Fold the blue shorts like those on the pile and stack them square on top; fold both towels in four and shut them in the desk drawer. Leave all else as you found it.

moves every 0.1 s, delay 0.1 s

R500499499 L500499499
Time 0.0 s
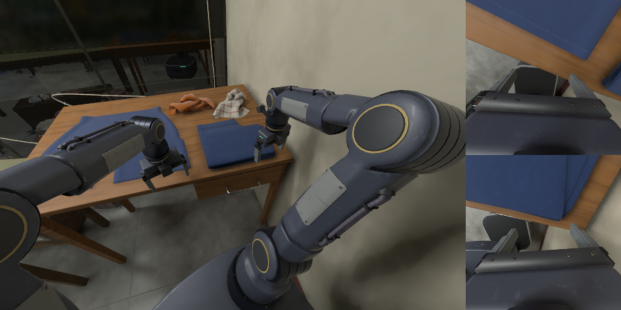C547 R535622362500600500582500557110e554536291 L445629335500600500582500557110e433543262 E466548

R500498499 L500498499
R500494499e500494500 L500494499e500495500
R500488499e500488500 L500488499e500488500
R499482499e500482501 L500482499e500482500
R499478499e500479500 L500478499e500479500
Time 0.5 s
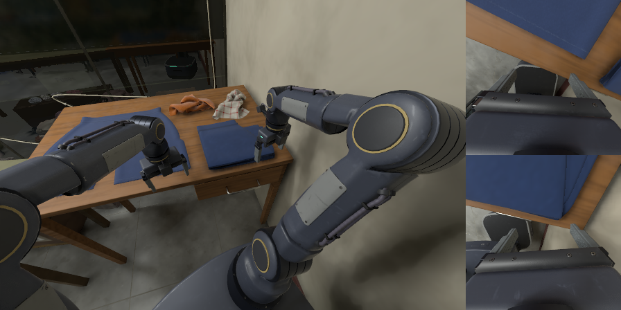C547 R535622362500600500582500557110e554536291 L445628335500600500582500557110e433543262 E466548

R500474498e500479499 L499475499e500478499
R500473498e500479498 L499474499e500478499
R500476499e500479500 L500476499e500479499
R500479499e500480501 L500479499e500480500
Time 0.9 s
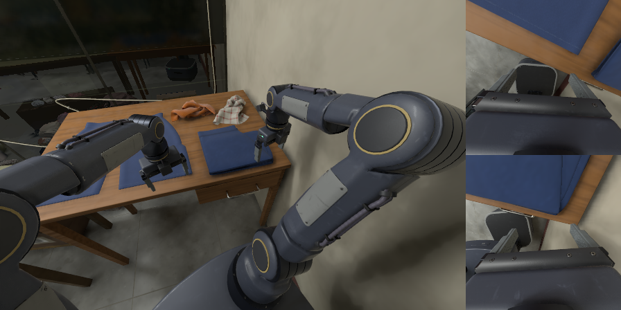C547 R535621362500600500582500557110e554536291 L445627335500600500582500557110e433543262 E466548

R500478499e500480500 L500479499e500480500
R500480499e500480500 L500480498e500480500
R500479499e500480501 L500479498e499480500
R499478499e500479500 L500478499e499479500
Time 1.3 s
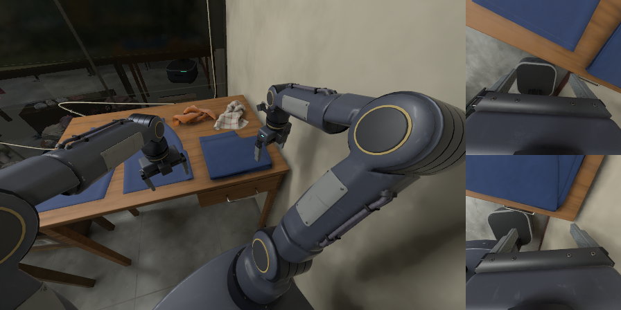C547 R535620362500600500582500557110e554536291 L445627335500600500582500557110e433543262 E466548

R500479499e500479501 L499479499e500480501
R500479499e500479501 L500480499e500480501
R499479499e500479500 L500480499e500479500
R500479498e500479500 L499479499e500480500
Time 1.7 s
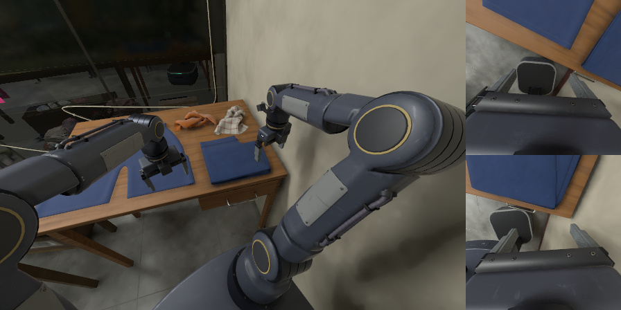C547 R535621362500600500582500557110e554536291 L445627335500600500582500557110e433543262 E466548

R500479498e500479500 L500478499e500479500
R500478499e500479500 L500478498e500479500
R499478499e499479501 L500478498e500479500
R500479498e499480500 L500479499e500480500
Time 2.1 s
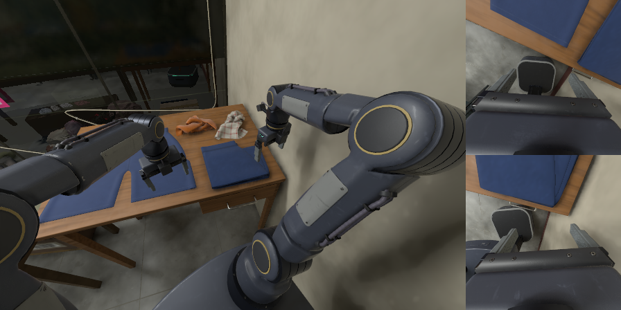C547 R535621362500600500582500557110e554536291 L445627335500600500582500557110e433543262 E466548

R500479499e500479500 L500479499e500480501
R500482499e500480502 L500483498e500480501
R499487499e499482503 L499488499e500483502
Re499490502 L499494499e500491502
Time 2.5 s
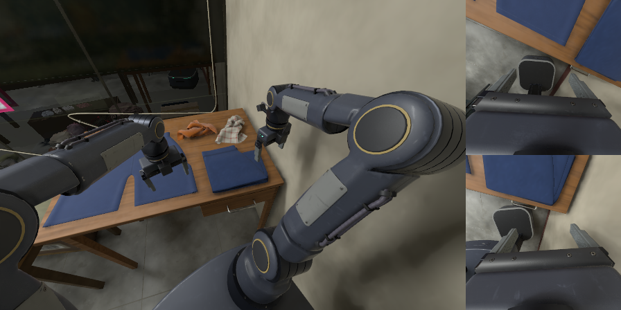C547 R535621362500600500582500557110e554536291 L446628335500600500582500557110e433543262 E466548

R500498498
hold
hold
hold
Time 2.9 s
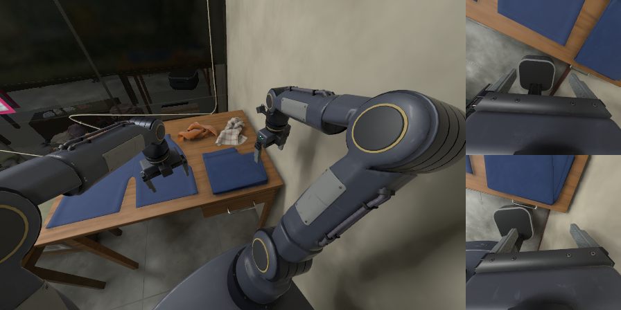C547 R535623362500600500582500557110e554536291 L445629335500600500582500557110e433543262 E466548

hold
E509501
E530504
E562509
E594514
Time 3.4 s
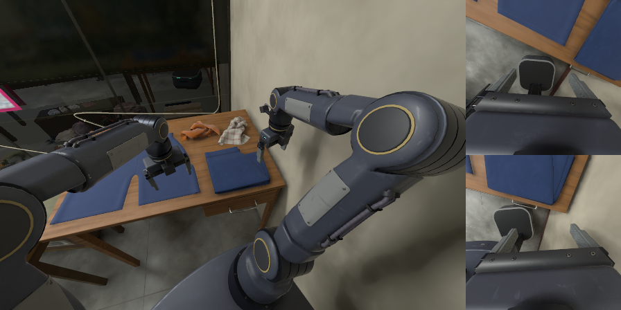C548 R540622361500600500584500553110e556536289 L449629337500600500584500553110e434543265 E468548

E621518
E640521
E646522
E639521
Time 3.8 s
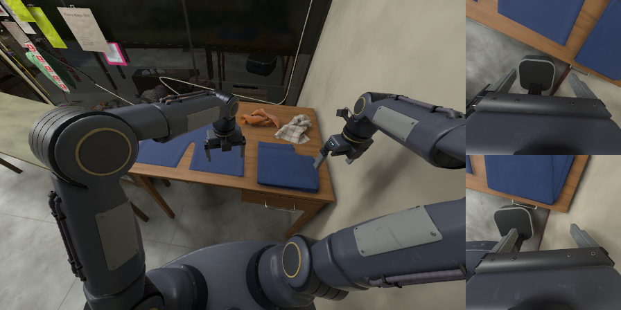C552 R594621330500600500599500510110e577534259 L503627350500600500599500510110e457542292 E495552

E620518
E591513
E556508
hold
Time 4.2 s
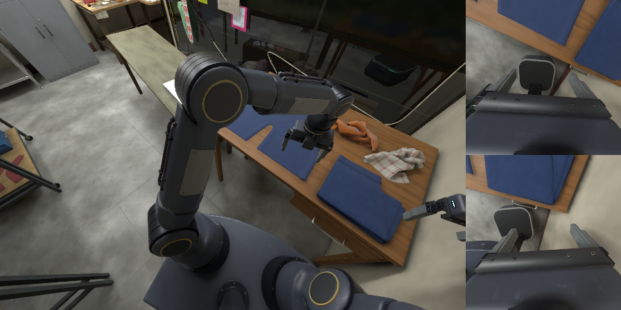C556 R632619268500600500590500457110e580533217 L564626333500600500590500457110e495541307 E526557

hold
hold
hold
hold
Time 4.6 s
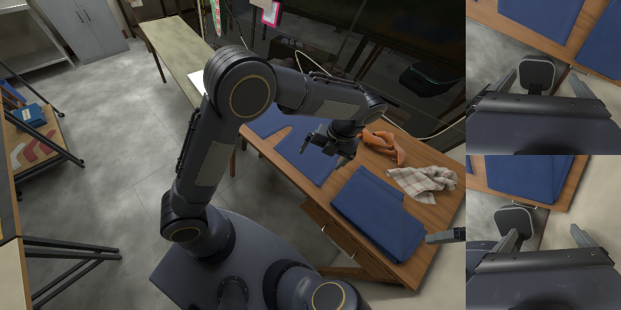C557 R635619256500600500586500448110e578532209 L573626326500600500586500448110e502540307 E531557

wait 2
B502504495
B507512486
B513521475
B518530466
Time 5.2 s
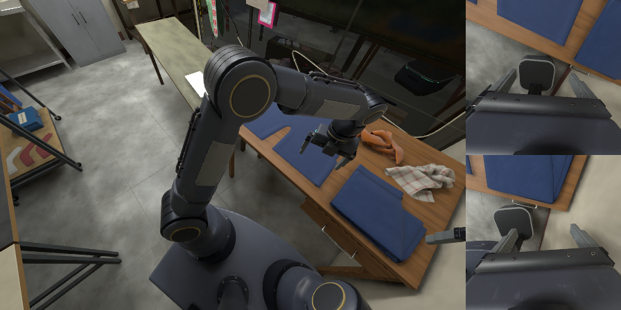C557 R635619256500600500586500448110e579533210 L573626327500600500586500448110e501540307 E531557

B523537457
B528544449
B532549442
B535553437
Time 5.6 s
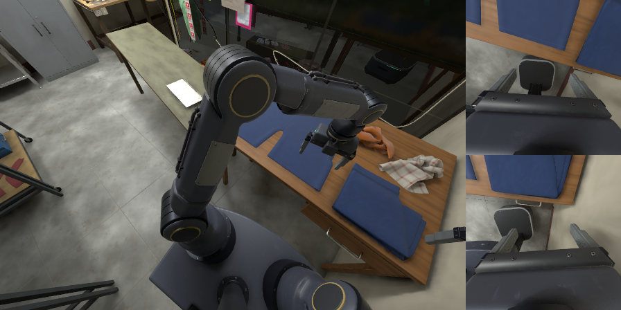C557 R635619256500600500586500448110e580533209 L573626327500600500586500448110e502540305 E531557

B537555434
B536555434
B536555434
B536554435
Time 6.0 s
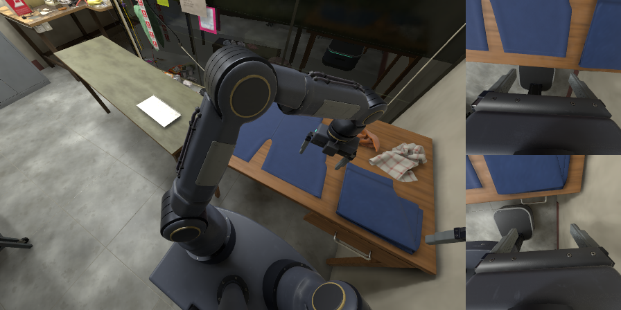C557 R635619256500600500586500448110e581532208 L573626326500600500586500448110e502540304 E531557

B533551440
B530547445
B526540452
B522534459
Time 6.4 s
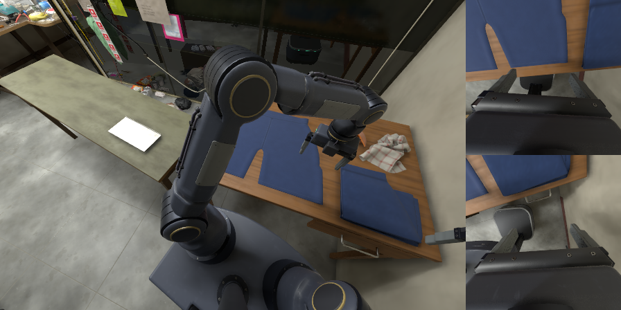C557 R635619255500600500586500448110e580533208 L573626326500600500586500448110e502540305 E531557

B516526469
B510518479
B505509490
hold
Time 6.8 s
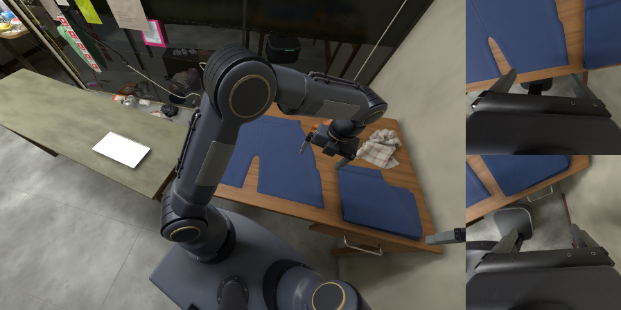C557 R635619255500600500586500448110e579532208 L573626326500600500586500448110e502540306 E531557

hold
hold
hold
hold
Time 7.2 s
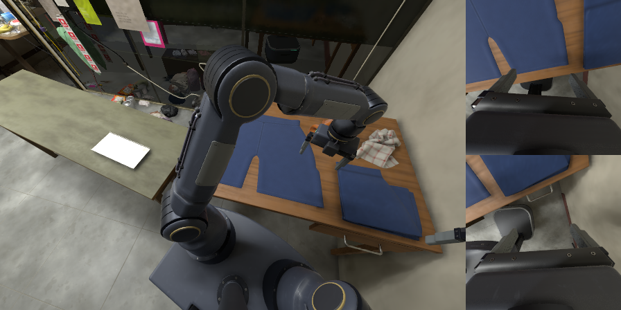C557 R635619256500600500586500448110e578532209 L573626326500600500586500448110e502540307 E531557

B500501504
B500503514
B500506527
B499509539
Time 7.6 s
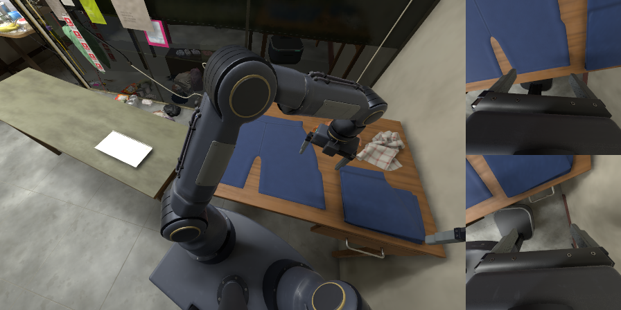C557 R635619256500600500586500448110e578533209 L573626326500600500586500448110e503540308 E531557

B499512549
B499514559
B499515567
B498516572
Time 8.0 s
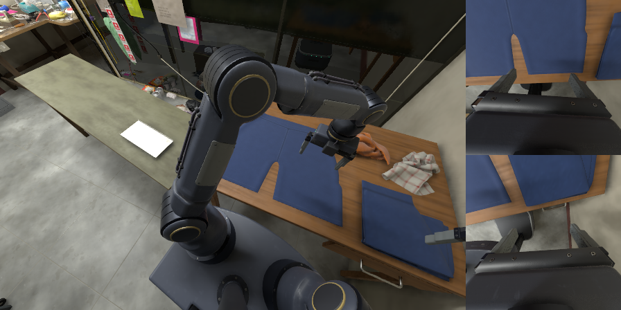C557 R635619256500600500586500448110e578532207 L573626326500600500586500448110e504540307 E531557

B498517576
B499517575
B499518575
B498517570
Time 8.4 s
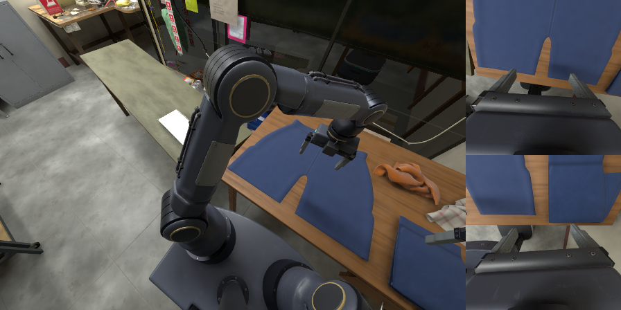C557 R635619256500600500586500448110e578532207 L573626326500600500586500448110e505540307 E531557

B498515566
B499513560
B500511548
B500509538
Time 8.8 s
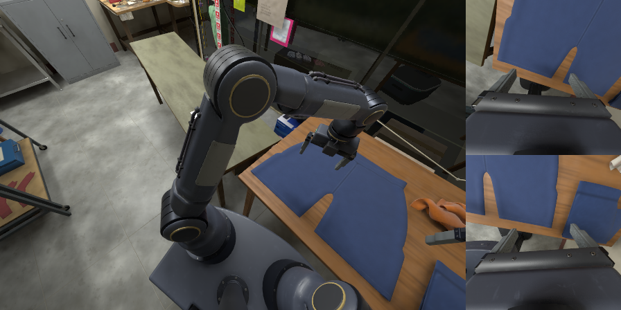C557 R635619255500600500586500448110e578532207 L573626326500600500586500448110e504540307 E531557

B499506526
B499503513
hold
hold
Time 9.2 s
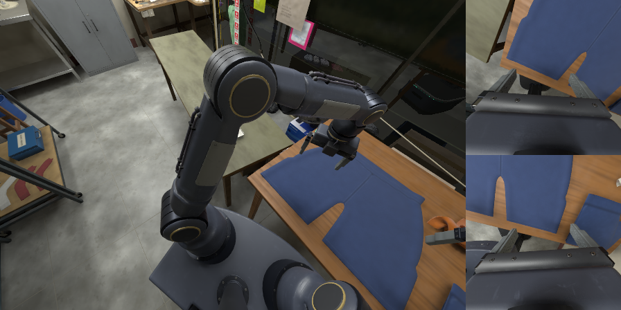C557 R635619255500600500586500448110e578532209 L573626326500600500586500448110e502540307 E531557

hold
hold
hold
E491500
E467500
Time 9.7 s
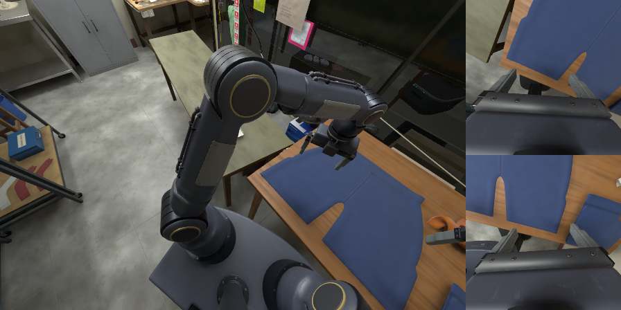C557 R635619256500600500586500448110e578532209 L573626326500600500586500448110e502540307 E531557

E433500
E401500
E379500
E371500
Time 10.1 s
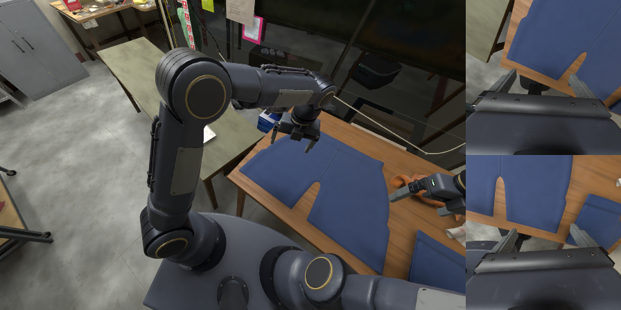C557 R623619293500600500597500475110e582532233 L543626343500600500597500475110e480540305 E515557

E380500
E404500
E439500
hold
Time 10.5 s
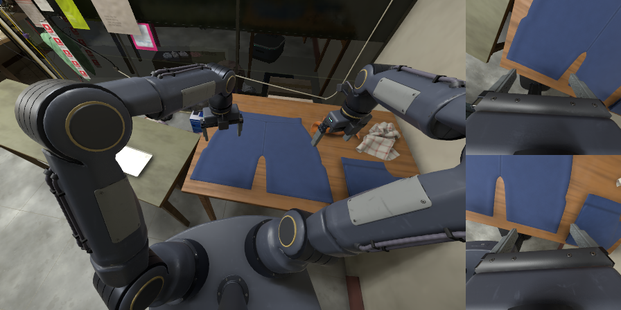C557 R580619344500600500597500524110e572532271 L486626350500600500597500524110e449540287 E487557

hold
hold
hold
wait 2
R497500502501500500500 L498501498
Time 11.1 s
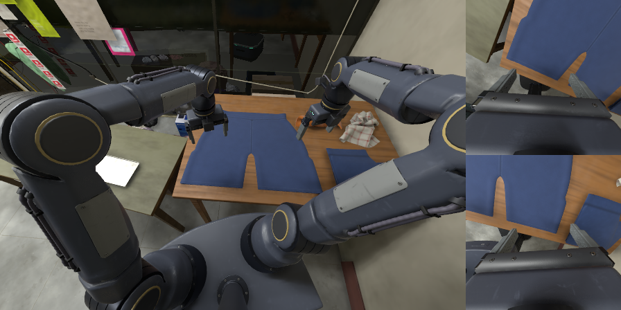C557 R572619349500600500595500530110e569532275 L478626349500600500595500530110e445540283 E483557

R493502506501500500497 L497503497501499500497
R488504512502501501500 L494507496501498500500
R483506518504501501500 L492510495501498500493
R478508523505501501495 L489513493501497500500
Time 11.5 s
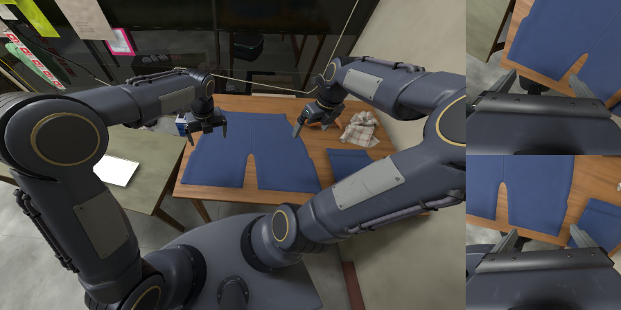C557 R569621353499600502596500529107e569533278 L477628348500600501595500532110e445540282 E483557

R474510527506502501493 L487515492502497501492
R471512532507502502500 L486518491502496501500
R468513535507502502496 L485520491503496501495
R467514536507502502500 L483521490503495501500
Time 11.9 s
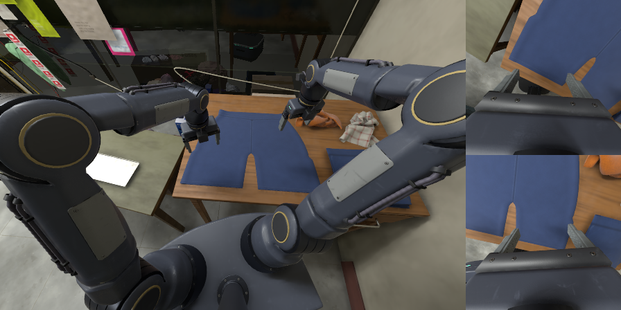C557 R557626366497599511596500527096e569534287 L472635345499600503593500537093e443539281 E483557

R465515537508502502496 L482523489502495501495
R465515537509502502500 L481525489502495501500
R465515537509502502496 L481525488503495501494
R465515536508502502500 L481525488503495501500
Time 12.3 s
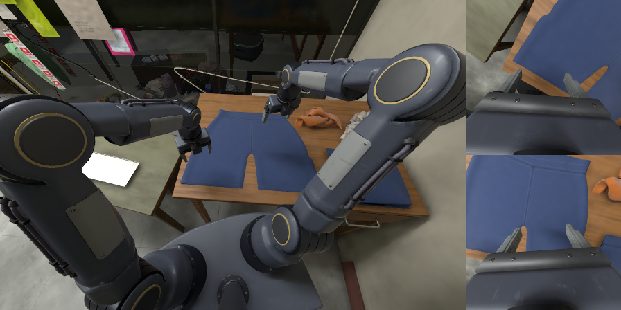C557 R543633382495597522597500524088e565538301 L464646341497600507590500544083e442539280 E483557

R467515533507503502497 L481524489503495501495
R471514530507503501500 L481524489503494501500
R473514527507502501497 L482524488502495502496
R474514524506502501500 L483523489502495502500
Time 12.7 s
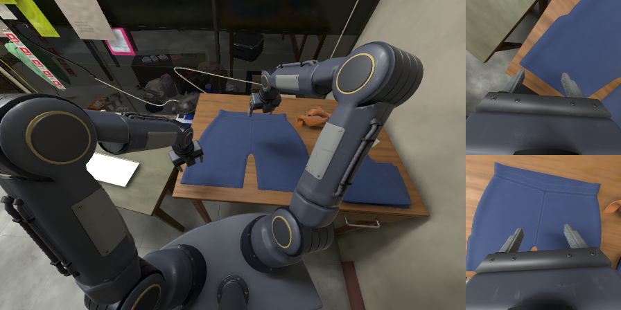C557 R529640396494595531598500520082e558543314 L456657336494599510586500551073e442539281 E483557

R475514522505502501500 L484521490502495501496
R475514521505502501500 L486518491502496501500
R473516521506503501495 L487516492502497501500
R472518522506503501500 L489514493502497501500
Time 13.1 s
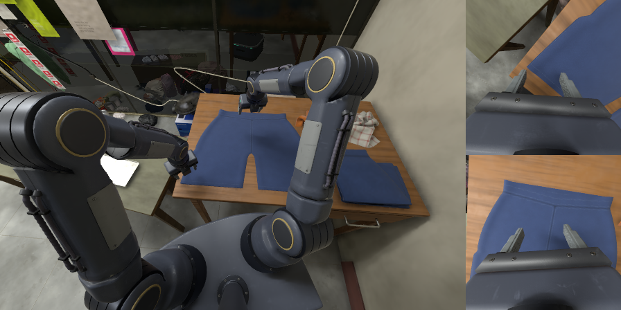C557 R518646406493592539599500517077e550548323 L450666332492599513583500556069e444541284 E483557

R473518522506503501497 L491511494501497501497
R474518521505504500500 L495507496
R473518520505504500497 L497505497
R473517520506503501500 L498502498
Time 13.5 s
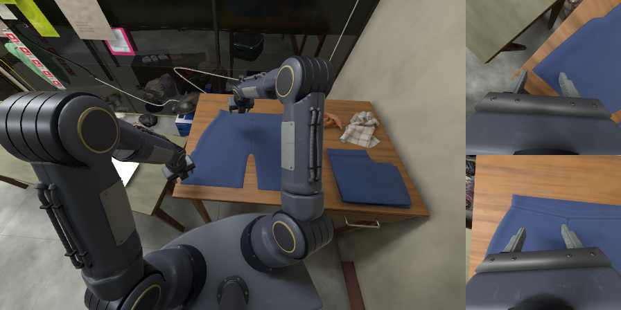C557 R506655416495589546599500511071e537555331 L446671330490599514581500559066e446543287 E483557

R475517519505503501500 L499500499501500500500
R477517518505503500500 L500499499
R478516517505503500497
R480513515504503500500
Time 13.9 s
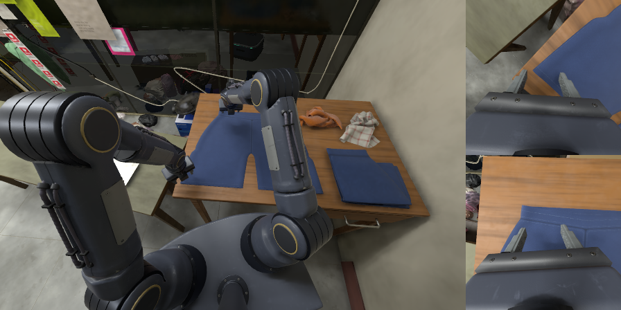C557 R495663425497585552600500507068e524564336 L446671330490598514581499559066e447543287 E483557

R482512513503502500500
R485510510503502500500
R488509508503502501500
R492505505
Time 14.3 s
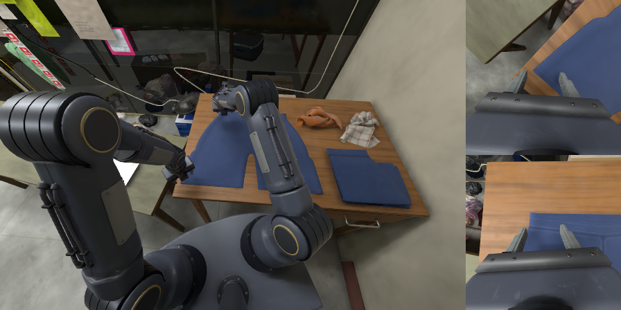C557 R488668430499583556600500503068e515573339 L446671330490598514581499559066e447543287 E483557

R496502503501500500500
hold
R500500500
hold
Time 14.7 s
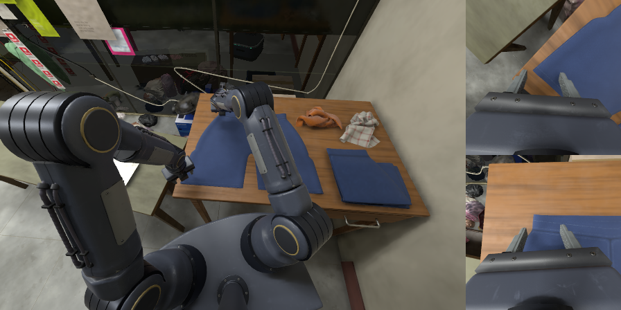C557 R486670432499582557600500503068e513576339 L446671330490598514581499559066e447543287 E483557

R500499499
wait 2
R500498498
L500499498
R500498498
hold
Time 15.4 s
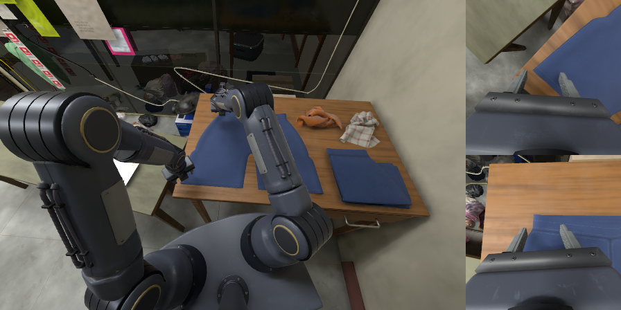C557 R486669432499582557600500503068e513576339 L446671330490598514581499559066e447543287 E483557

hold
hold
R500501501500501500500 L500502500
R500504503 L500504500
R500507506500501500500 L500507500
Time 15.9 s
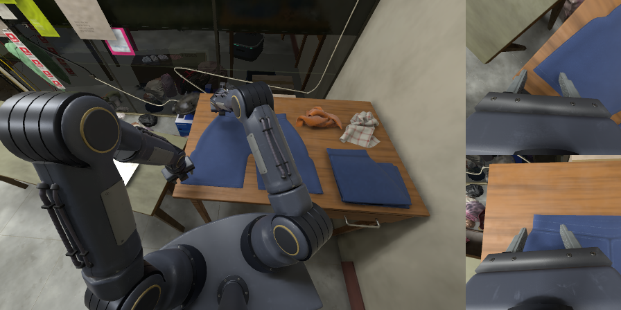C557 R486670432499582557600500502068e513576339 L446671330490598514581499559066e447543287 E483557

R500509507501501500500 L499510500
R499512508501502500500 L499513501
R499511508500502500500 L499512501
R500511506 L500511500
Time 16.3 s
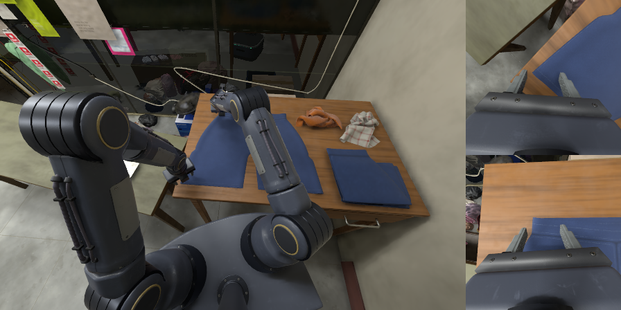C557 R486674435500582558600500500068e512582341 L446676331490598514581500559066e448546291 E483557

R500509504 L500509500
R500507502 L500507500
R499506500 L500506499
R500505500 L500505499
